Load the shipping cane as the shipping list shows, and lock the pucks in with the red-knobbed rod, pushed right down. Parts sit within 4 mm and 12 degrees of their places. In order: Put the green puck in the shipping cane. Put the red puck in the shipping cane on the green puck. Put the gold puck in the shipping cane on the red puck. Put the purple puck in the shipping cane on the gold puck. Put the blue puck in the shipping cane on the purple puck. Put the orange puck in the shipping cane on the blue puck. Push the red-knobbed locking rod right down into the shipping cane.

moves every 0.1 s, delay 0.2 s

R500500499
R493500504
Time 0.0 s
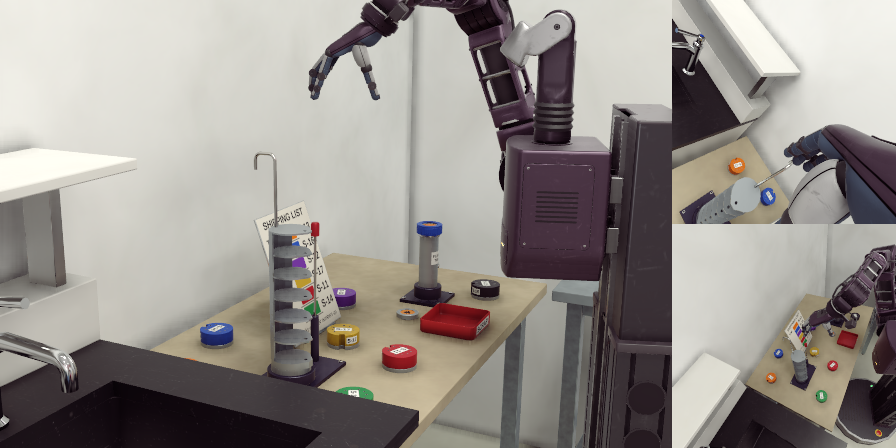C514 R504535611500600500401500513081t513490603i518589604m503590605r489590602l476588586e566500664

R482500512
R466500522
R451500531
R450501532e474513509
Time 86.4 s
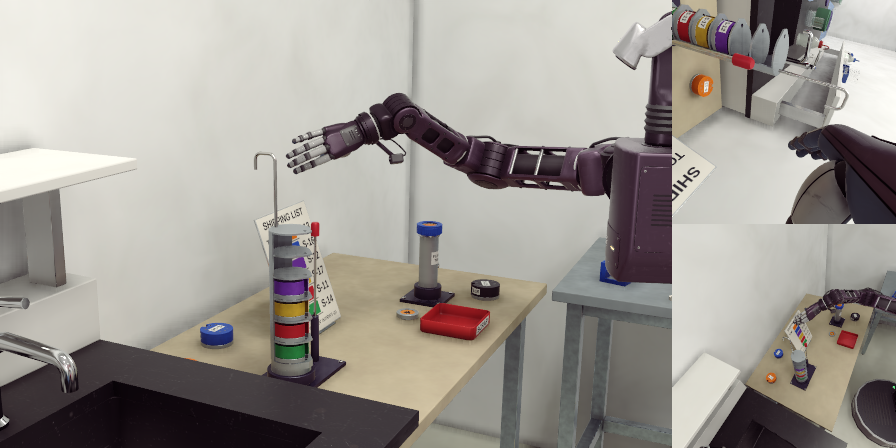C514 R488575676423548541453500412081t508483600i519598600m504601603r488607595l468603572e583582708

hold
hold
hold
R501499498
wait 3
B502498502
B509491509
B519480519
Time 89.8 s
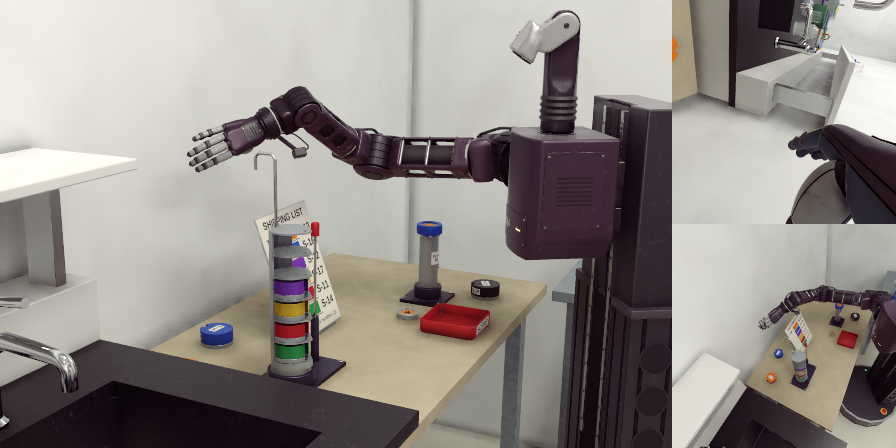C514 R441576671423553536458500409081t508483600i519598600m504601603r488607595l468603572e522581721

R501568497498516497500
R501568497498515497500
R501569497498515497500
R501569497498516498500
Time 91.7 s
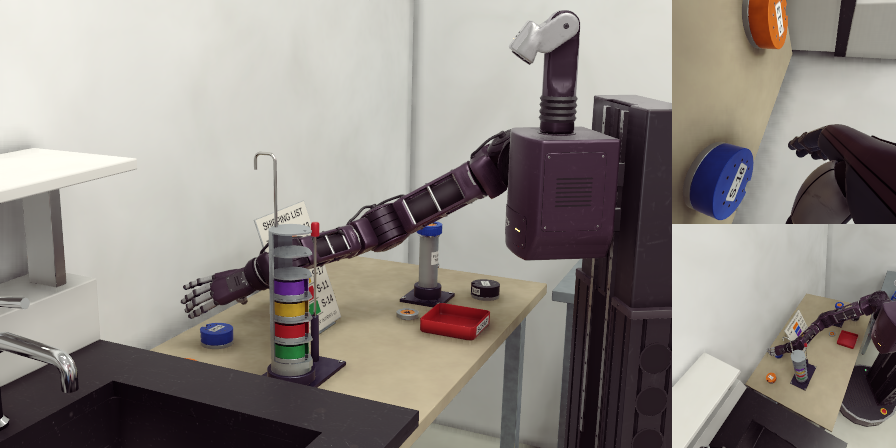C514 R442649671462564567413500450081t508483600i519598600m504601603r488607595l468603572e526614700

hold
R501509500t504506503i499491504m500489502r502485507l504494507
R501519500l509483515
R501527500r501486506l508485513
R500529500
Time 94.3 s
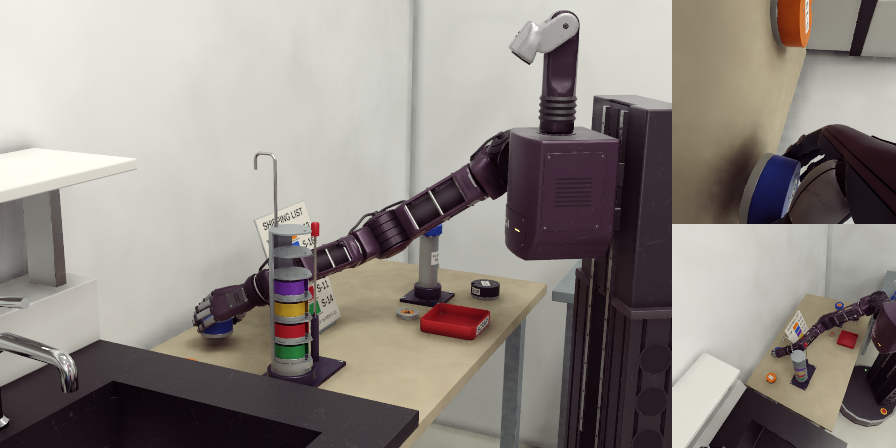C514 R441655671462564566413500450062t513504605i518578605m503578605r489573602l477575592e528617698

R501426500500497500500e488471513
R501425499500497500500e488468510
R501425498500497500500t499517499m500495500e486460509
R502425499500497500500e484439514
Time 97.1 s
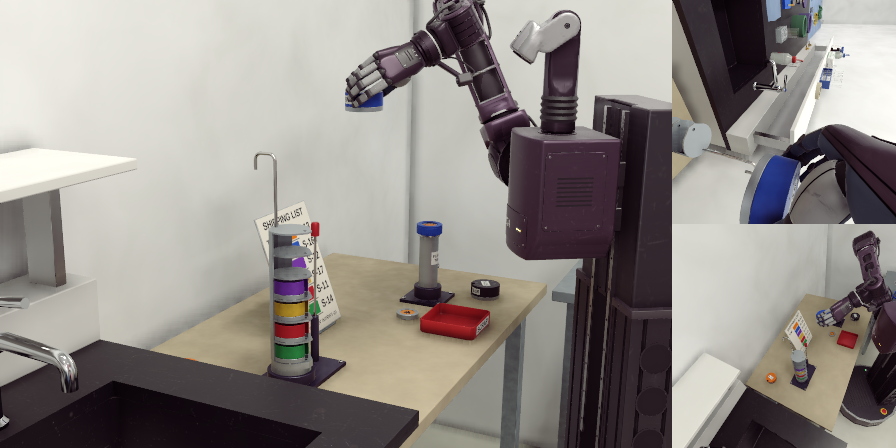C514 R517540635435563542446500416062t512504605i518577605m503578605r489573602l477575592e561504703

R472506561499491499500e485544571
R462506563500493500500e490550567
R462505561500493500500t501517499i499489500e497552561
R463505561501493500500e502553554
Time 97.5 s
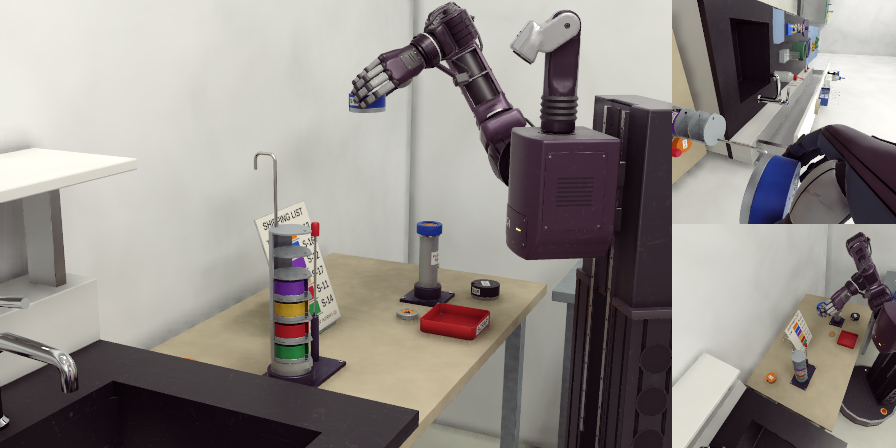C514 R514542654430564531459499409062t512504605i518577605m503578605r489573602l477575592e560513724

R464505561501493500500e506552546
R463506562501493501500e508550538
R462505562500493501500e509547531
R463505562501493501500e509539523
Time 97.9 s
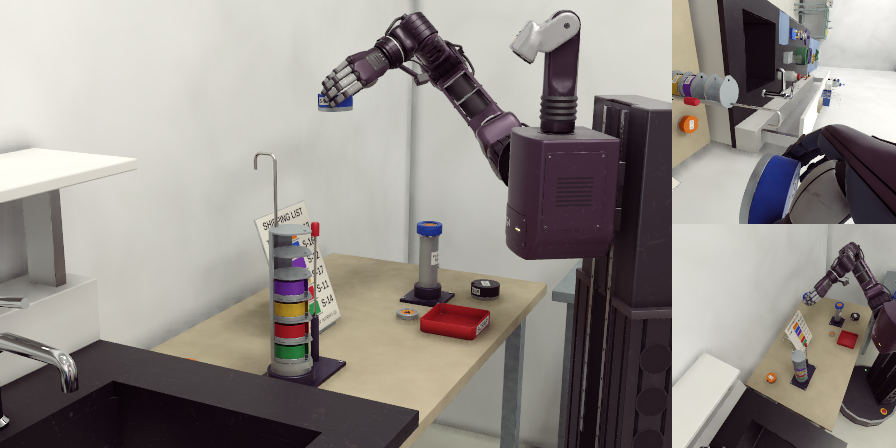C514 R502544674428565525467500406062t513504605i518578605m503578605r489573602l477575592e560533745

R464505560501493500500e507531516
R465504558501493500500e504522510
R470503549501494501500
R477503538501496501500
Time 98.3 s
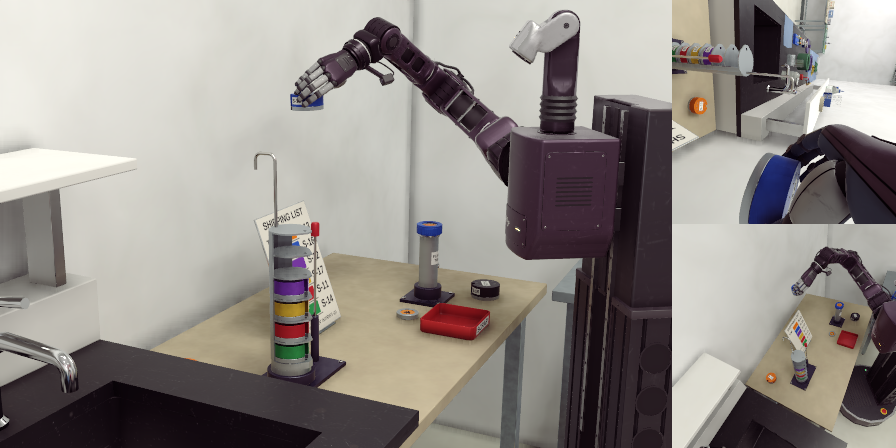C514 R486547701426565517477499403062t513504605i518578605m503578605r489573602l477575592e563548755

R487501522501498501500
R495499509
hold
hold
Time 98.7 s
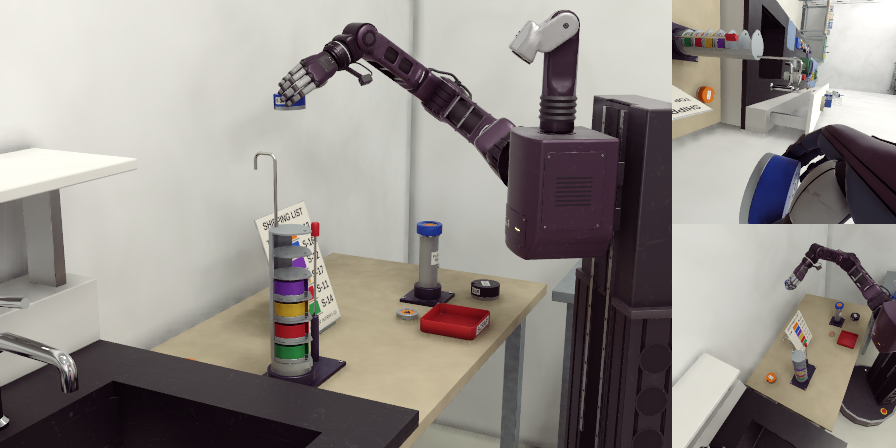C514 R478548714425564514482499402062t513504605i518578605m503578605r489573602l477575592e563553756

hold
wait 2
R501500498
hold
hold
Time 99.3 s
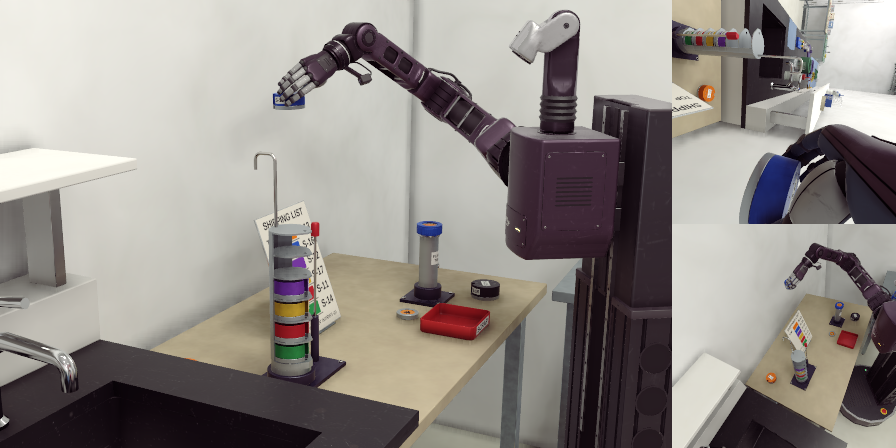C514 R478548714424564514482500402062t513504605i518578605m503578605r489573602l477575592e563553756

hold
B500501499
B497507494
B493519486
B489534475
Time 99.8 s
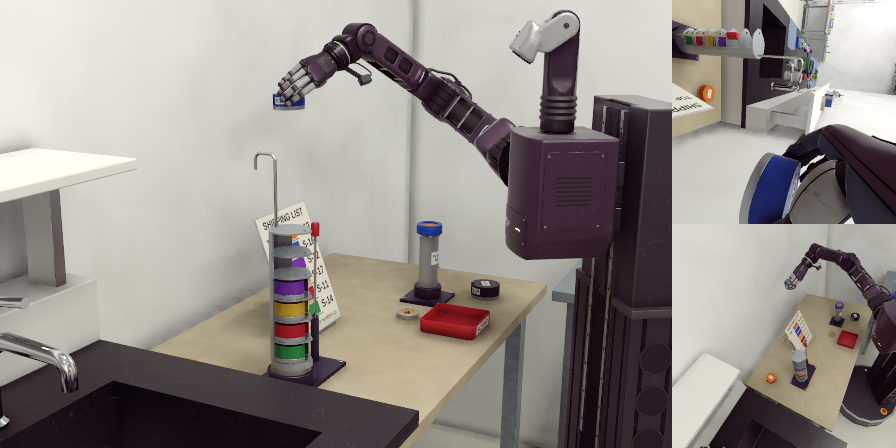C514 R478548714424564514482500402062t513504605i518578605m503578605r489573602l477575592e563553756

B486546466
B483555459
B481560455
B481562454
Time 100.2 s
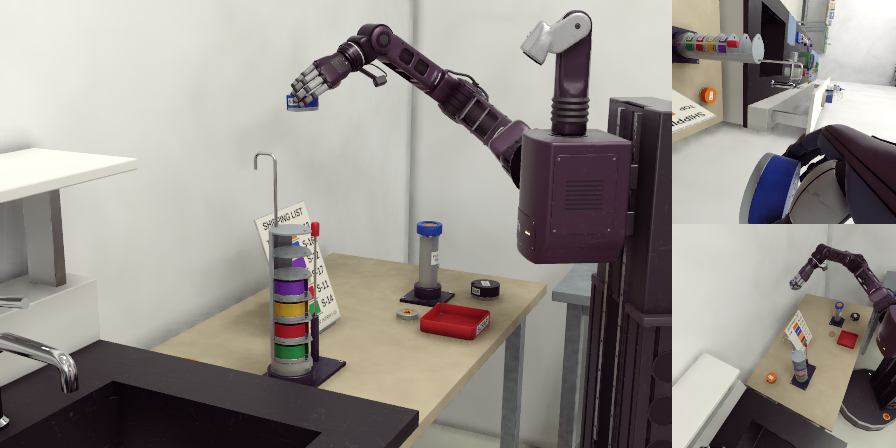C514 R487548711425564519476500403062t513504605i518578605m503578605r489573602l477575592e575553747

Rt499517499i499488500m501495499 B483558456
B485551461
B487541469
B491527480
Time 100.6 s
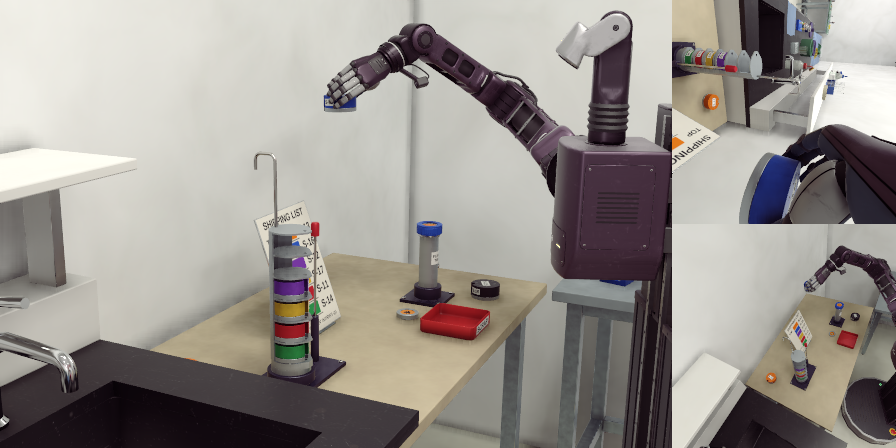C514 R506548703428564528463500407062t513504605i518578605m504578605r489573602l477575592e598553728

B496513490
hold
hold
hold
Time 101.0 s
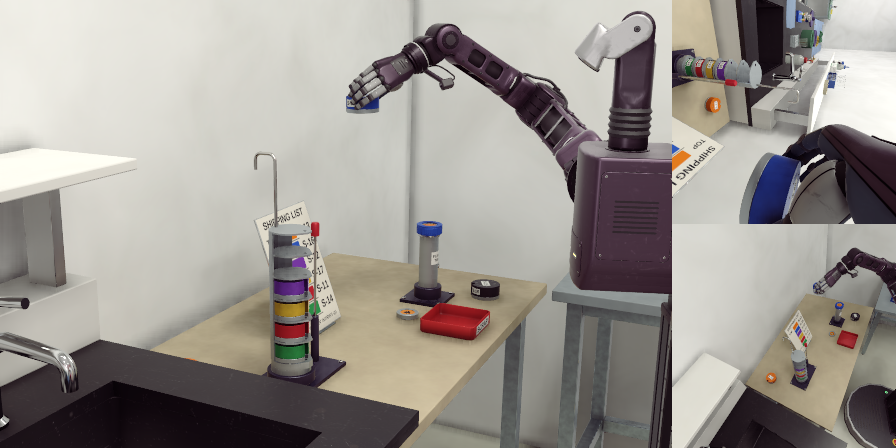C514 R516548697430564533457500410062t513504605i518578605m504579605r489573602l477575592e609553717

R501498496500499500500
R501497494
hold
hold
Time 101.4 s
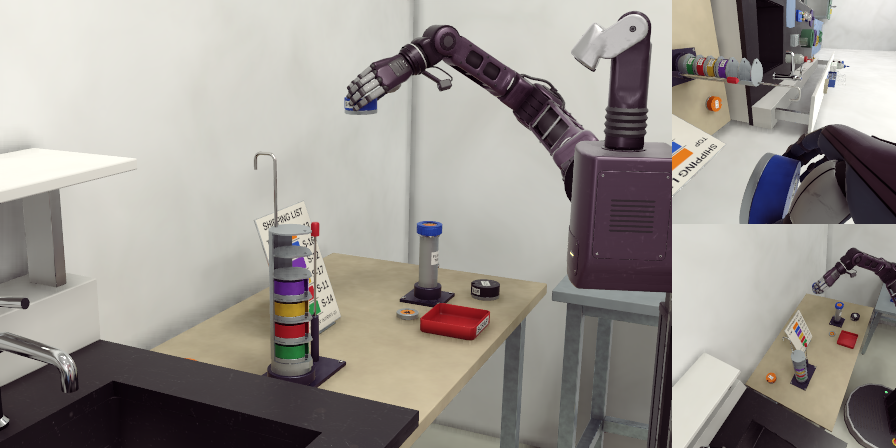C514 R515548699430564532458500409062t513504605i518578605m504579605r489573602l477575592e608553717

hold
hold
hold
R501510492500499500500
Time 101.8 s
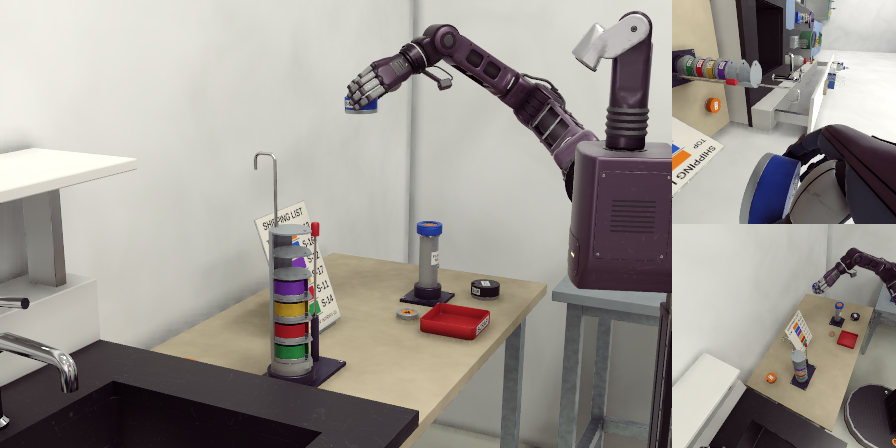C514 R515548698430564532458500409062t513504605i518578605m504579605r489573602l477575592e608553717

R502523484500497500500
R503540475500495500500
R504551468500493500500
R505560463500492500500
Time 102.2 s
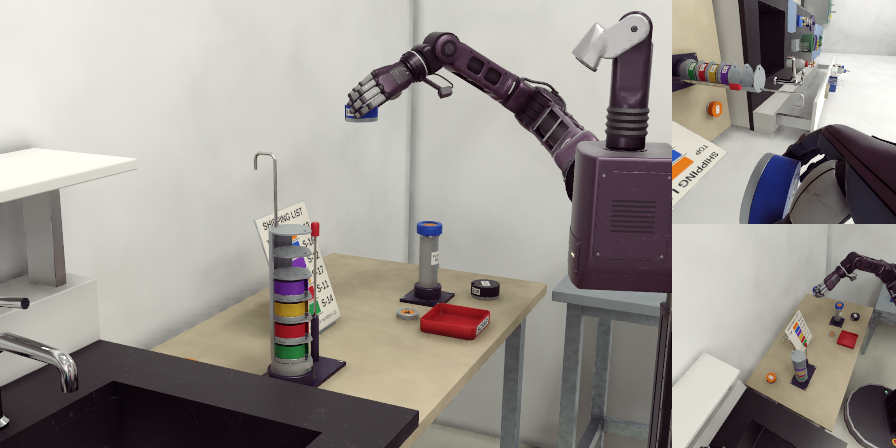C514 R515554695430564530460500408062t512504605i518578605m504579605r489573602l477575592e609555717

R505564461500491500500
R505563461500491500500
R505564461500492500500
R505563461500492500500t501517499i499488501m499495500e494509500
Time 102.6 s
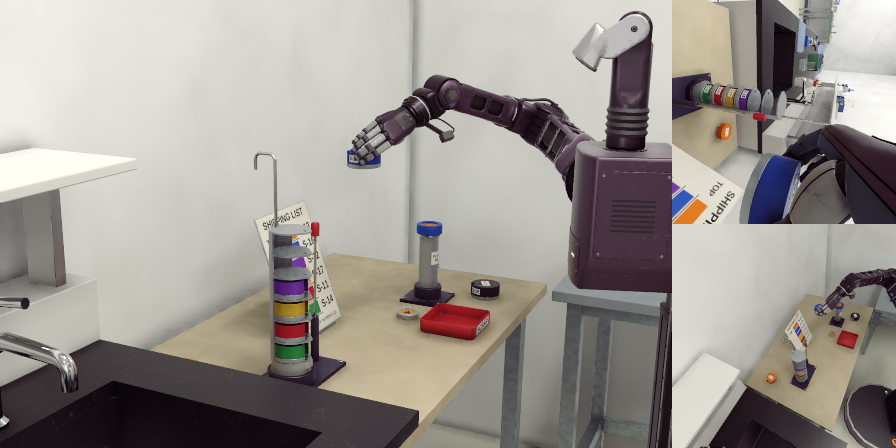C514 R516576681427564523470500405062t512504605i518578605m504579605r489573602l477575592e612563719

R505564461500491499500e488504499
R505564461500491499500
R505564461500492500500
R505564461500492500500
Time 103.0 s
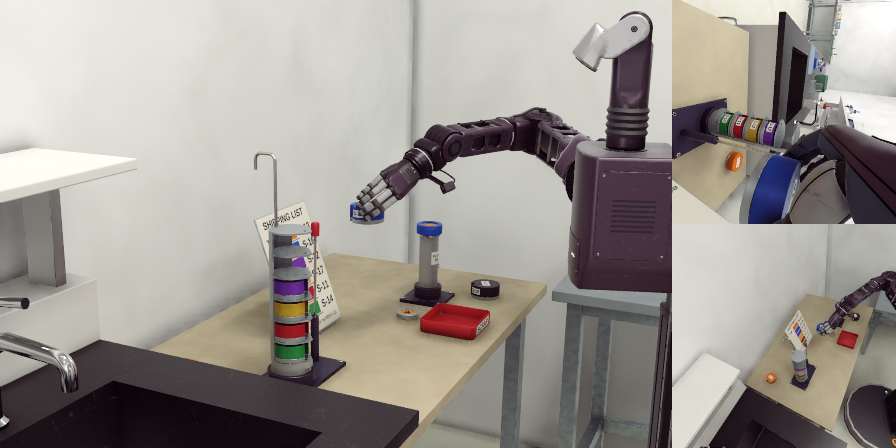C514 R518597669425564517478500402062t513504605i518578605m504579605r489573602l477575592e609567720

R505564460500491500500
R505564460500491500500
R504563461500491500500
R504561463500492500500
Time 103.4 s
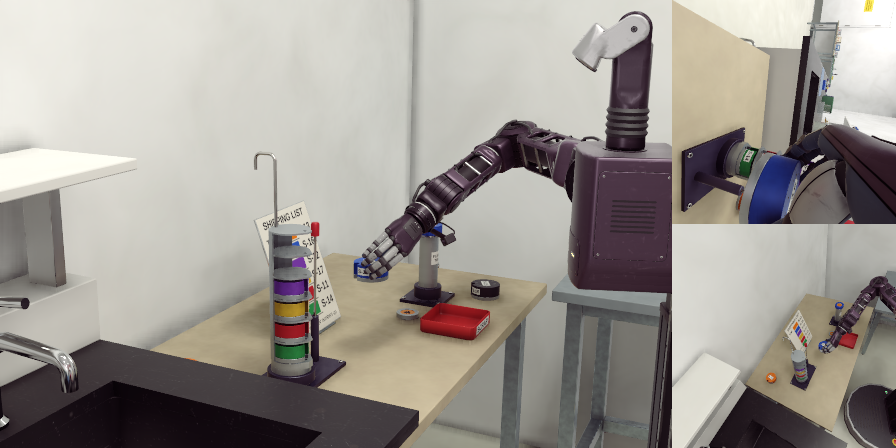C514 R519622654424564508489500401062t513504605i518578605m503579605r489573602l477575592e599572718

R504559466500493500500
R503554471500494500500
R502547477500496501500t499516499i500487500
R501537485500497501500
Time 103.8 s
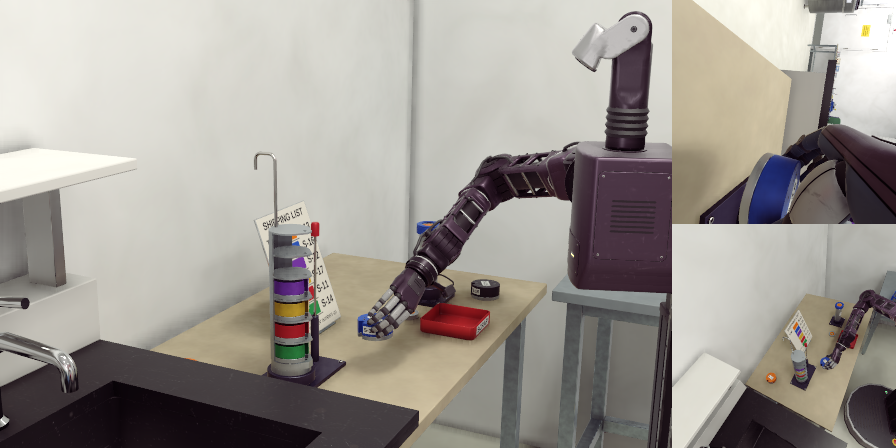C514 R521648638424565499501499400062t513504605i518578606m503579605r489573602l477575592e589590713

R502529491
R501516496
hold
hold
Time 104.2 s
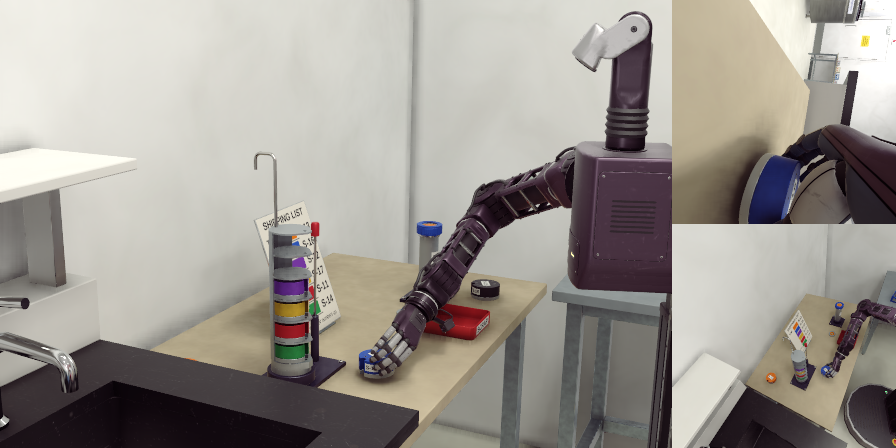C514 R522662633423564496505499400062t513504605i518577605m503578605r489573602l477575592e587603708

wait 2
R500499500
R500499501
hold
R500499500
hold
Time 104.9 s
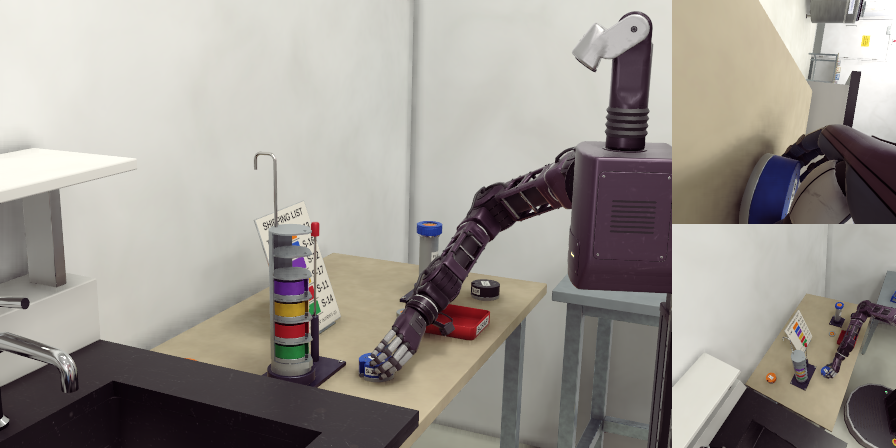C514 R522663633423564496505499400062t513504605i518577605m503578605r489573602l477575592e587604707

hold
Rt500509500i499494500m500497500
R501498499t501500500i500499500m500499500
Rt500498500i500502500m500502500r500502500l500502499
R501496500t499496500i500504500m500505500r500505500l500504499
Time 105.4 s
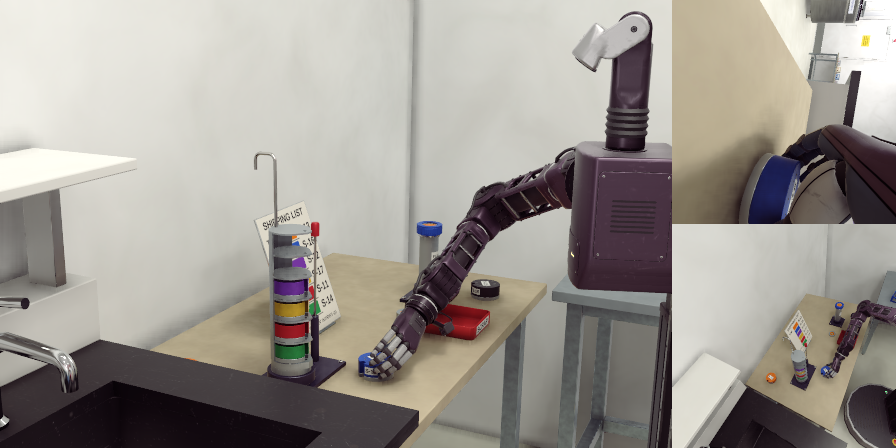C514 R521663633423564496505499400062t513503605i518577605m503578605r489573602l477575592e587604707

R503490500t499489499i500510499m500511500r500515500l500507497
R506482499t499487498i500510499m500510500r500516500l499512495
R508476499t500491499
R509472499m500502500l499508496
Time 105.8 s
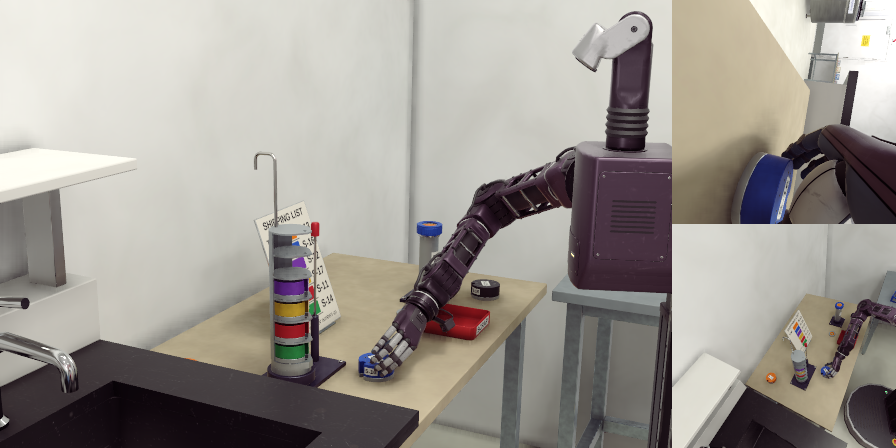C514 R522660634423564496505499400078t512495604i518585605m503586605r489582603l478578591e587603708

R508474500l499504498
R506478500
R503487499
hold
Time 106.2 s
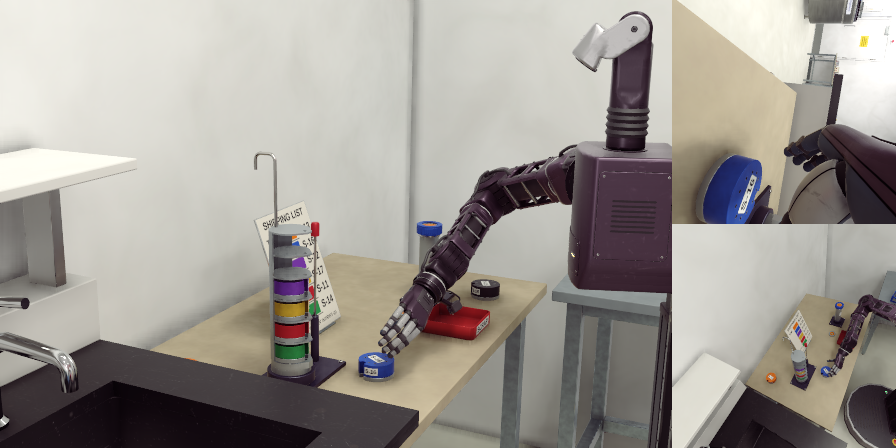C514 R525650634423564496505499400081t512489603i518590604m503590605r489590602l477587586e588597711

R501499499
hold
Ri499500500
B499503500
B496514500
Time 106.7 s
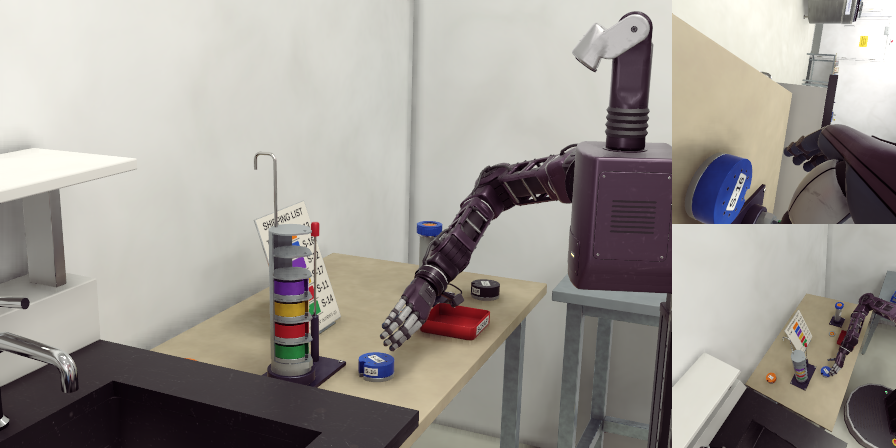C514 R526648634423564496505499400081t512489603i518590604m503590605r489590602l476588586e588595712

R500500498 B492529500
R501499495501500500500 B488543500
B486553500
R501499498 B484559499
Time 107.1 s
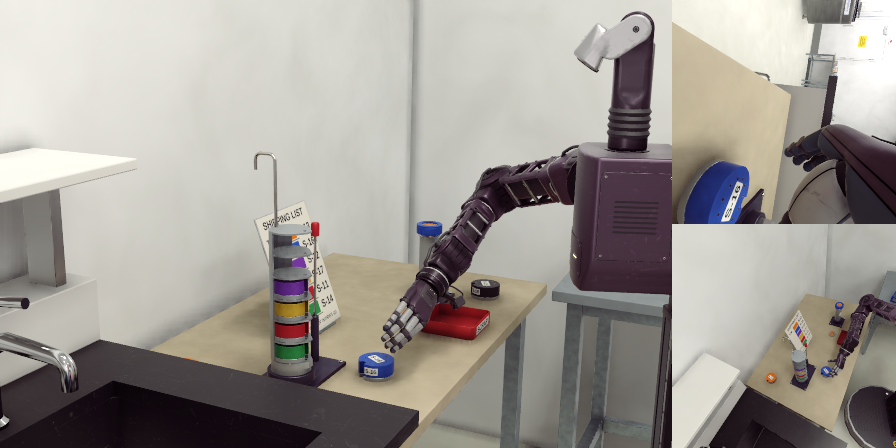C514 R526648629423564495505499400081t512489603i517590604m503590605r489590602l476588586e589595706

B484558499
B485553500
B488544500
B492531500
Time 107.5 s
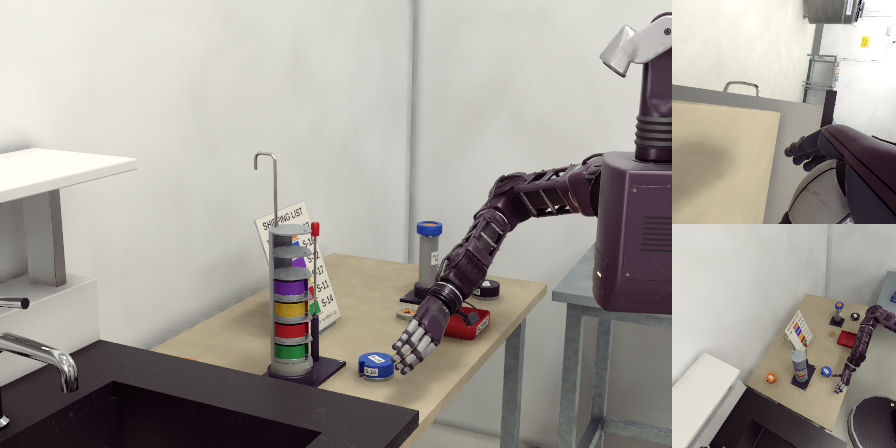C514 R529648604423564496505500400081t512489603i517590604m503590605r489590602l476588586e592595682

B496516500
hold
hold
hold
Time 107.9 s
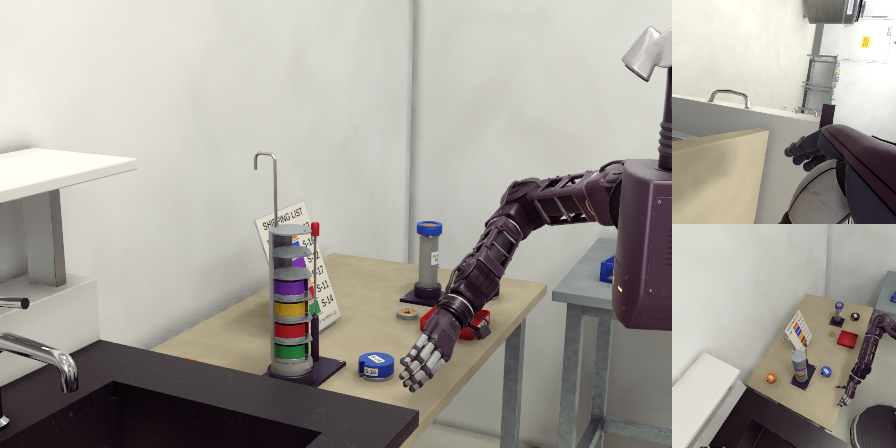C514 R531648590423564496505500400081t512489603i517590604m503590605r489590602l476588586e594595668

hold
hold
R498496504500508496500
R496492512500517492500
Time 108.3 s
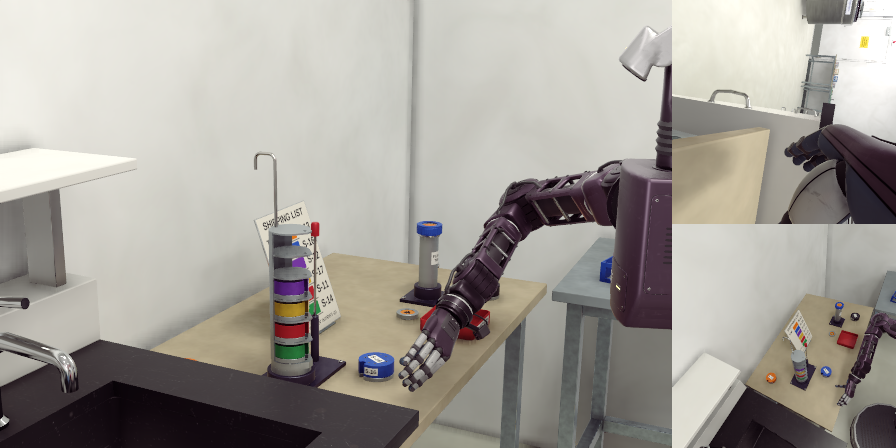C514 R531648591423564496505499400081t512489603i517590604m503590605r489590602l476588586e594595669

R492487522498529485500
R490484527496537482500
R488484532493544479500
R487486534490546479500
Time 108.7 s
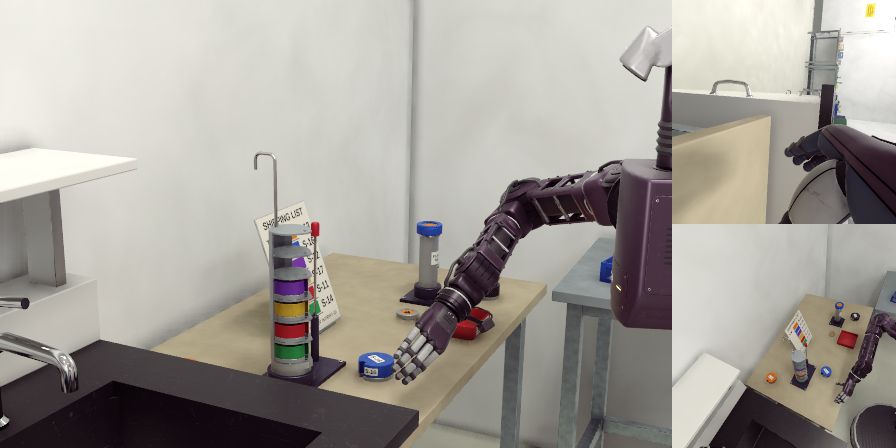C514 R530646595430571509486499401081t513489603i517590604m503590605r489590602l476588586e594594669

R487491536487547481500
R486495538484547484500e499495501
R487501539482547487500e502496502
R488506540480547489500e506499503
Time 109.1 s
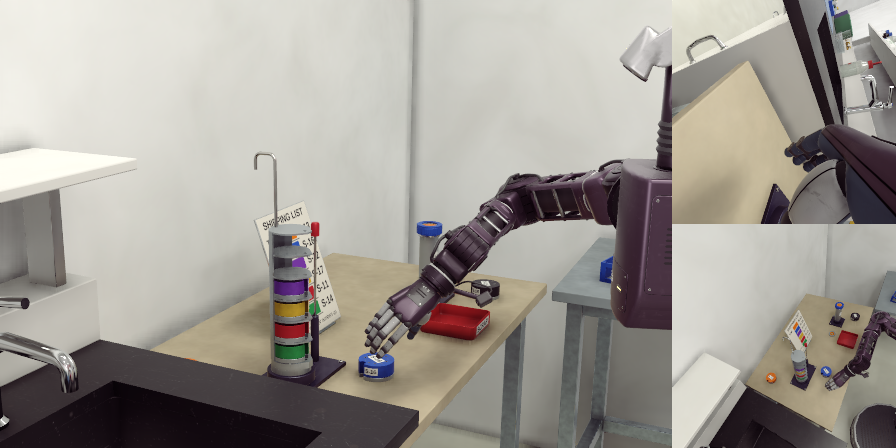C514 R526642609465589530433499426081t513489603i517590604m503590605r489590602l476588586e592592669

R489510539479545492500e509503503
R491512536479542496500e512504504
R493511529483534499500e510504503
R496508521488524500500e507502502
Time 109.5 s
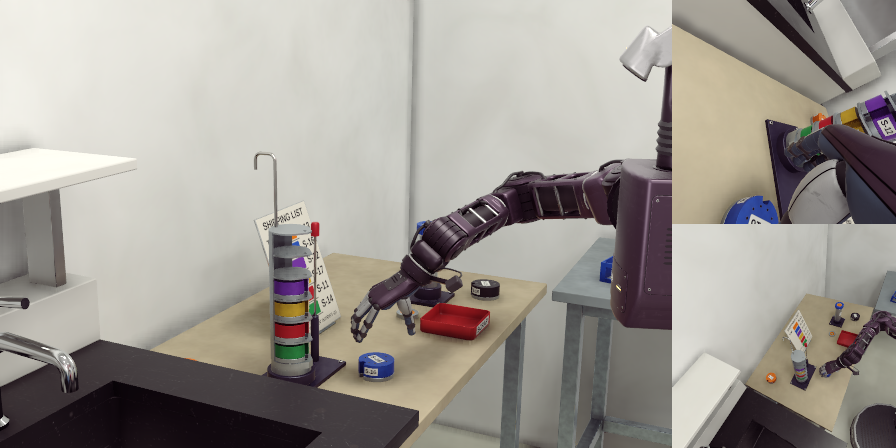C514 R523644624496598518403500478081t513489603i517590604m503590605r489590602l476588586e594591669

R497504510494513501500
hold
hold
hold
